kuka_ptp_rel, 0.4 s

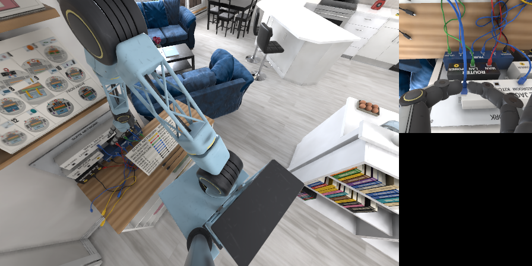R joints -14 35 3 118 -64 2 -20, 721 198 1141, 42 12 -90, -18 98 5, 7, tips 0 -18 159, 30 126 155, 0 13 161, -30 103 173. Torso joints 760. Base. Camera -7 159 1898, 41 -35 -84, -65 -76 0

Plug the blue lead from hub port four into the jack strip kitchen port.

PTP_REL {A1 -10.58, A2 5.42, A3 -2.51, A4 -5.47, A5 0.27, A6 1.40, A7 4.60}
GRIP(0.0)
